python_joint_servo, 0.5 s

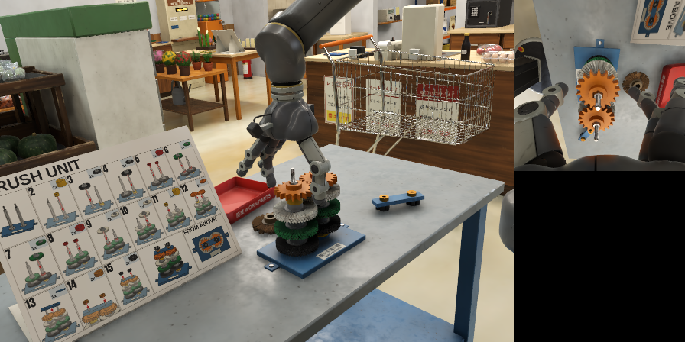R joints -42 25 -5 103 -14 61 7, 482 326 956, 0 0 -100, 98 21 0, 110, tips 0 -69 176, 30 123 158, 0 64 178, -30 123 158. Torso joints 719. Base. Camera -225 771 1306, 83 -43 -35, -49 -87 -9
arm.servo_j([-0.733, 0.429, -0.095, 1.798, -0.237, 1.071, 0.118])
arm.gripper.move(0.110)
arm.move_thumb(0.000, -0.069, 0.176)
arm.move_index(0.030, 0.123, 0.158)
arm.move_middle(0.000, 0.064, 0.178)
arm.move_ring(-0.030, 0.123, 0.158)
torso.move(0.719)
base.move(0.000, 0.000, 0.000)

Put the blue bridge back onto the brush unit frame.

arm.servo_j([-0.733, 0.386, -0.096, 1.770, -0.270, 1.155, 0.094])
arm.gripper.move(0.090)
arm.move_thumb(0.000, -0.055, 0.176)
arm.move_index(0.030, 0.125, 0.157)
arm.move_middle(0.000, 0.052, 0.178)
arm.move_ring(-0.030, 0.124, 0.157)
